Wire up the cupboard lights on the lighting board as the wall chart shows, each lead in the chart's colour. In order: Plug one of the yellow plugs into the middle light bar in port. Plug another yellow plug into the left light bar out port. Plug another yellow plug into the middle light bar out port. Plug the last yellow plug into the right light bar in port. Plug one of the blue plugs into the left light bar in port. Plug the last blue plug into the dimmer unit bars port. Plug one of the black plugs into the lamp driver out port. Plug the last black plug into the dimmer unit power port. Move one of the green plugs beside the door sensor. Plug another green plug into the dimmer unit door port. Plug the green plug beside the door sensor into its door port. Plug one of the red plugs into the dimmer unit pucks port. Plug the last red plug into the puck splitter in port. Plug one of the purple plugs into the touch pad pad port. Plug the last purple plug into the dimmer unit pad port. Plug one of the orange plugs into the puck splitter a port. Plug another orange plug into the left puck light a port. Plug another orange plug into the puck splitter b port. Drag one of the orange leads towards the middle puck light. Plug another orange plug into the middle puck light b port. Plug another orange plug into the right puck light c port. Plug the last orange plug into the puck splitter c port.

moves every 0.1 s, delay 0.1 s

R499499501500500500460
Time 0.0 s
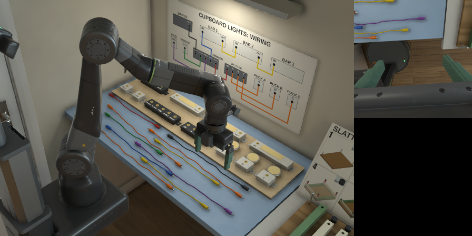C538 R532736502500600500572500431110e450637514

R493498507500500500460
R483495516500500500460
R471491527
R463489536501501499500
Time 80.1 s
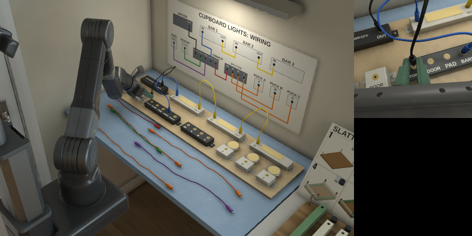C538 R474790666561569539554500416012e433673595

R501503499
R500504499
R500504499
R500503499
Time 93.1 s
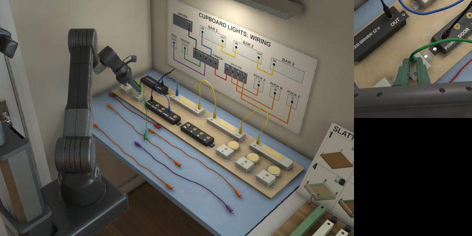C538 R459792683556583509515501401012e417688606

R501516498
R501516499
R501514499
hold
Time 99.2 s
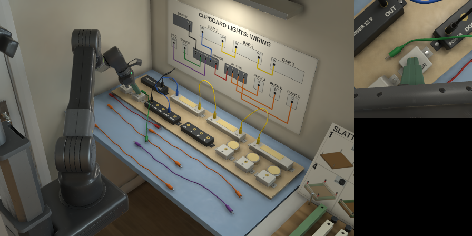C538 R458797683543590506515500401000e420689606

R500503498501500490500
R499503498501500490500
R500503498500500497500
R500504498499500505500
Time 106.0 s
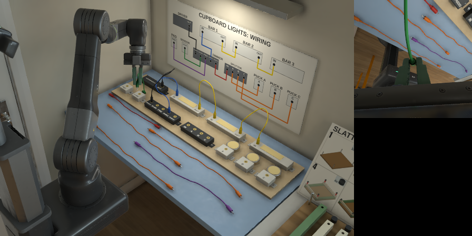C538 R462748632499591460600500497012e432657578

R491452541514500500500
R491452541511500500500
R489452538508500500500
R482453525504500500500
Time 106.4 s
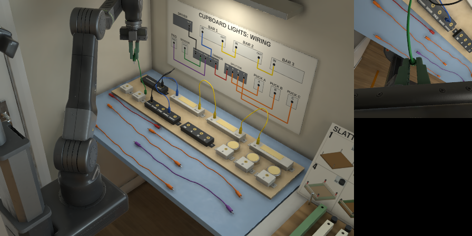C538 R458727651499597477600500497012e430655576

R475458507
R469472480
R465488458
R464498447
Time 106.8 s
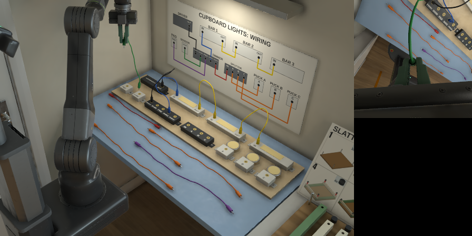C538 R444712647500598480600500497012e423649568

R465502447
R468504453
R472504458
R477503465
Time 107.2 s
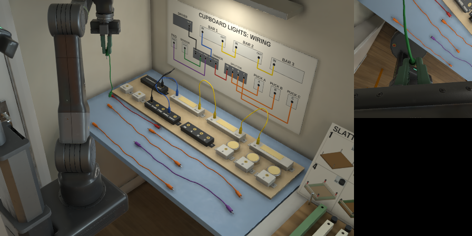C538 R432714628500598480600500497012e420641552

R483502473
R491501485
hold
hold
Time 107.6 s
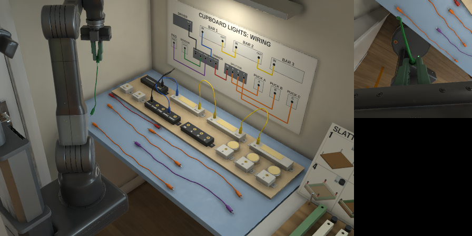C538 R425714619500598480600500497012e418638541

hold
hold
hold
hold
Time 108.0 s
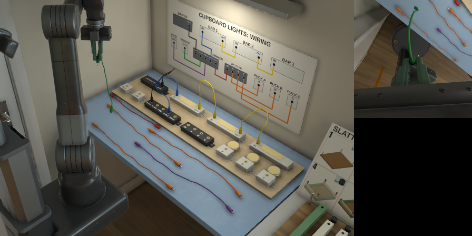C538 R426715619499598479600500497012e418638541

hold
R507506506
R515513513501501500500
R522521520504506500500
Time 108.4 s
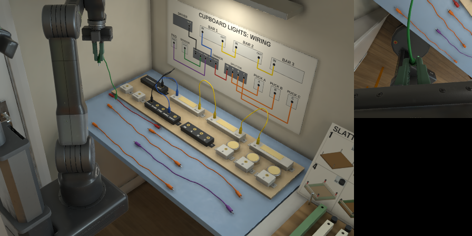C538 R427716621499598480600500497012e418638543

R528525523508511499500
R534531527512516498500
R537535530515521496500
R536539529517525494500
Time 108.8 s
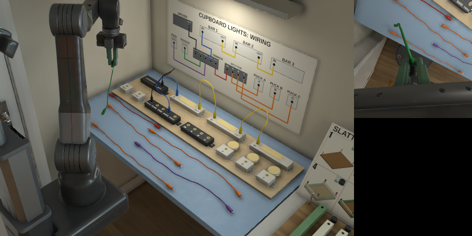C538 R440729633498600492597500478012e421641550

R533542525518527493500
R528544521518527491500
R523546518517527489500
R519549515515527487500
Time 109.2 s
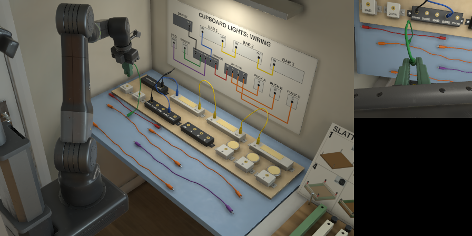C538 R454747644511598515581500442012e424643557

R516551513514527486500
R516553512512525486500
R517554513511523486500
R525548516509520488500
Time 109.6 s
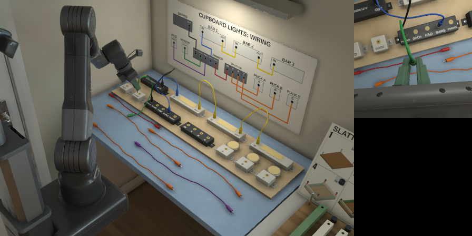C538 R461770650538590522553499415012e423651571

R534539518506516490500
R539526516504509494500
R536516513502503497500
R526512508
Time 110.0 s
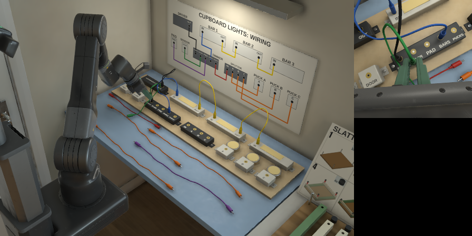C538 R476785657553583520535500406012e428666589

R515514504
R506510501
hold
hold
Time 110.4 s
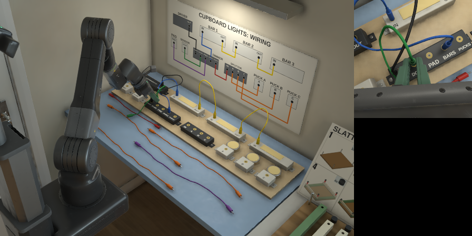C538 R482790659553582520535500406012e433671593

hold
hold
R501501499500500501500
R501502500
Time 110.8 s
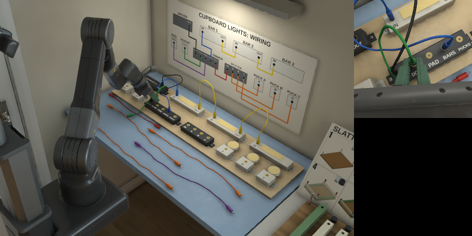C538 R481790659553582520535500406012e433671593

R501503499
R500503499
R500504499
R500505499
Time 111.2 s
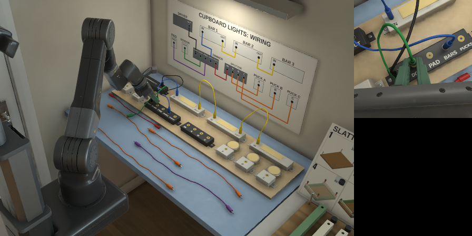C538 R482792660553583520535500406012e434672594

R500508499499500502500
R501512499499500504500
R501511499499500505500
R500511499499500504500
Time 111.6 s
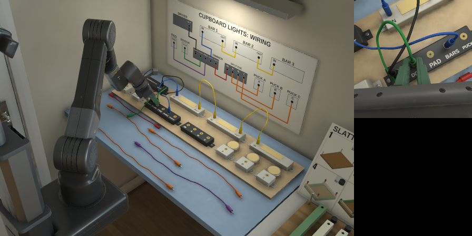C538 R482794660550584519535500406012e435674595

R500511499500500500500
R500511499501500497500
R500510499502500495500
R500508499502500494500
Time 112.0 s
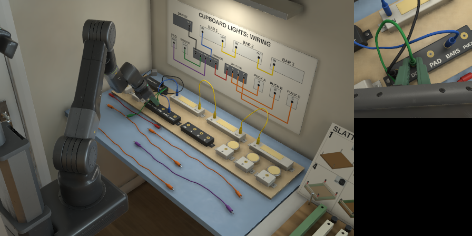C538 R482796660553582520535500406012e435675596

R500505499500500499500
R501505499498500505500
R501505499498500505500
hold
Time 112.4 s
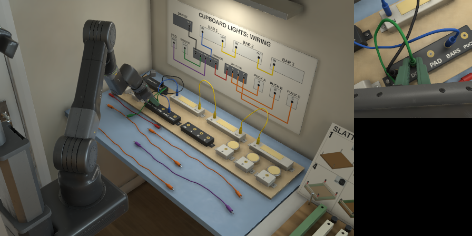C538 R482796659554582520535500406012e435675596

hold
R500502499
R500500499500500502512
R500499499
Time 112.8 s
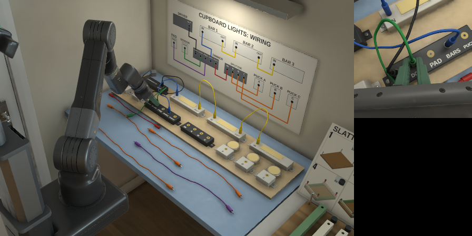C538 R482796660553582520535500406012e435675596

hold
hold
hold
hold
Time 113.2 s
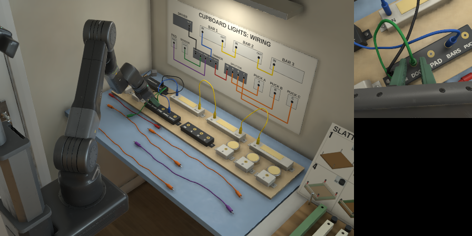C538 R482796660553583520535500406024e435675596

R499497498
R492486496
R482476492
R470477487498500504500
R463486485496499510500
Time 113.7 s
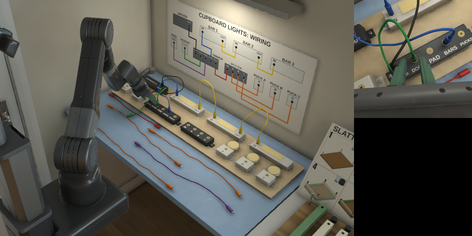C538 R478791658552583520535500406024e432670593

R470495487493499517500
R482500491491500522500
R487503494490499527497
R487504495488499530500
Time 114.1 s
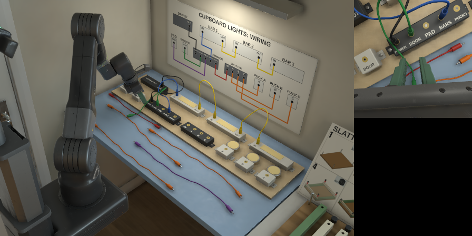C538 R466787653533594512535500406024e427665587

R488505496487498532500
R490507498487498533500
R493509498487498533500
R495511499488498532500
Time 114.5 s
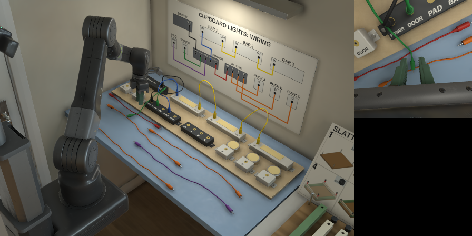C538 R461790652489599494538499407021e438671592

R497511499489499528500
R498510499491499523500
R499508498494499515500
R500504498497500507500
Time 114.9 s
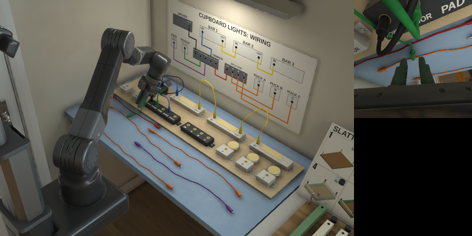C538 R459794652451585478540500408021e450687601

hold
hold
hold
R491506495500501500500
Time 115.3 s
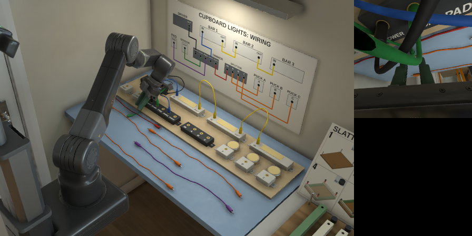C538 R459796652446581476540500408021e452691602

R481513492500502500500
R479516491
R482516492500501500500
R488515494
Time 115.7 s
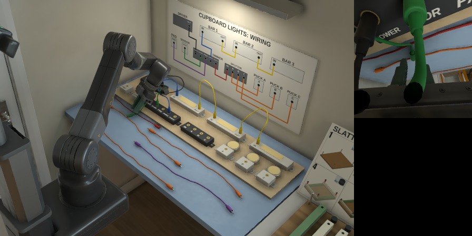C538 R453800650446581477538500408021e450690602

R493512496
R497506498
hold
hold
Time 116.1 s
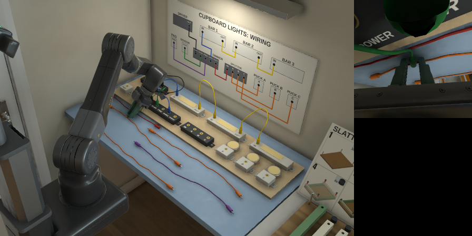C538 R449806648445581477538499407021e449692604

R500499499501500500479
hold
hold
hold
hold
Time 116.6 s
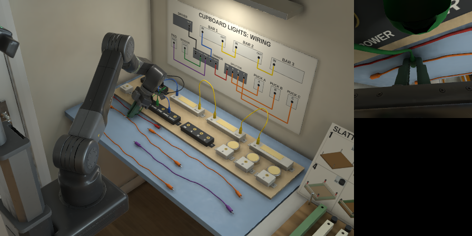C538 R449806648445581478538500407011e449692604

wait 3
R500488501501500497500
R500477503503501492500
R500470505506501485500
R500470508509500478500
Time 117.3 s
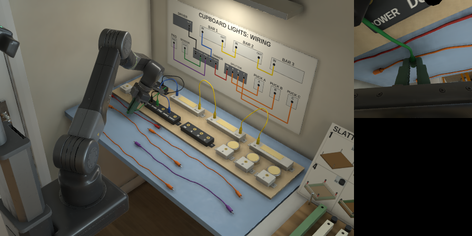C538 R449800649452586481537500407011e446687601

R500473513511500472500
R500476516512501469500
R500481519513501467500
R499484520513500467500
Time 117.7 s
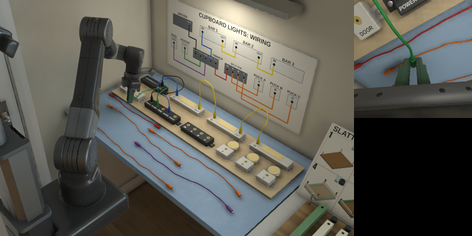C538 R450788657497600499536500407011e428669591

R498488520513500467500
R498490520513501467500
R499492521513500467500
R501494522513500467500
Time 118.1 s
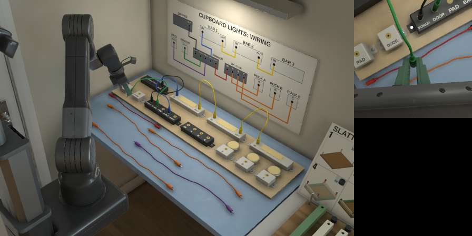C538 R449784665538591514535499406011e418667590

R505497523513500467500
R510501525512500470500
R519505527509500480500
R525509526505500490500
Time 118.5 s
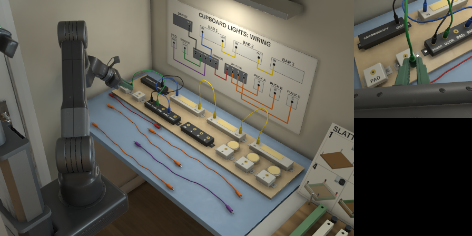C538 R451783675573563527535500406011e410677598

R521513518
R512515509
R505510503
hold
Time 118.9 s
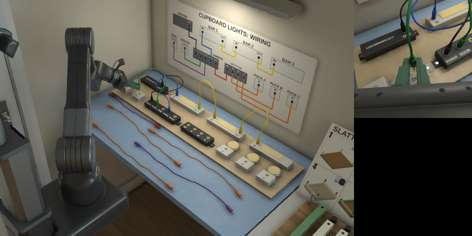C538 R459789683576558528535500406011e414687605

hold
hold
R500500499499500502500
R501501499498500504500
R501501499498500504500
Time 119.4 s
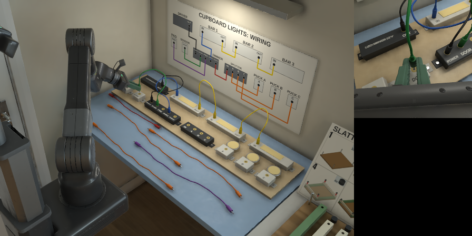C538 R459790683575559528535500406011e414687605

R501501499
R500502499
R500503499
R500504499
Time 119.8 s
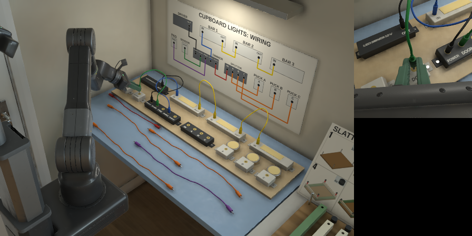C538 R459791683573562527535500406011e415688605

R500504498
R500508498499500502500
R500511499499500505500
R500512499498500506500
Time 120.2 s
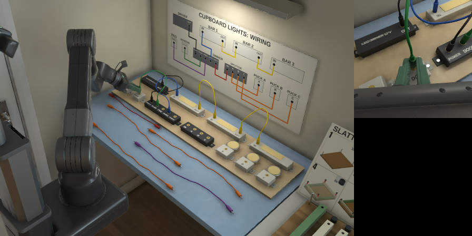C538 R459793683572564527535500406011e415689606

R500511499498500505500
R500512499499500501500
R500511499501500496500
R500510499503499493500
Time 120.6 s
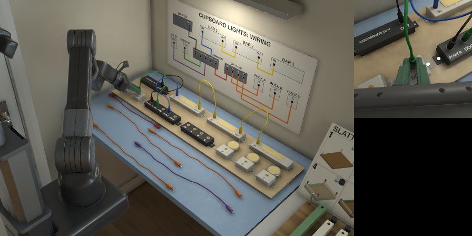C538 R459794683571565526534500406011e415689607

R500509499503499493500
R501505499501500499500
R501505499498500506500
hold
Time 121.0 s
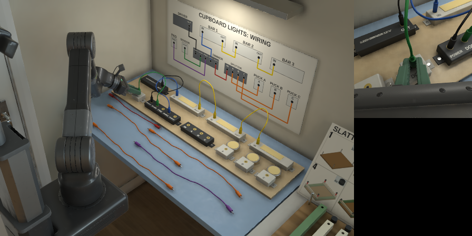C538 R459795683577557529535500406011e414692608

R501505499
R501505499499500502500
hold
hold
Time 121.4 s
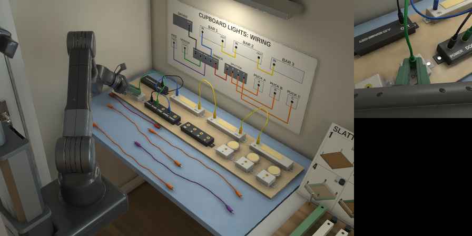C538 R459795683575560528535500406011e415691607

R501502499
R501500499499500502513
R501499499
hold
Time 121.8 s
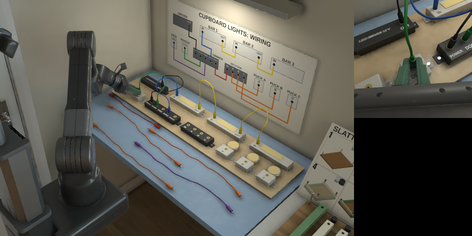C538 R459795683574562527535499406015e415691607

hold
R498497498
R490488494
R480480488500500501500
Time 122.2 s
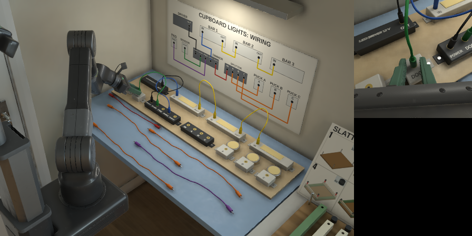C538 R458794682574562527535499406024e414689606

R474480479499504505500
R473487473497509510500
R478494479496515517500
R482500488495519522500
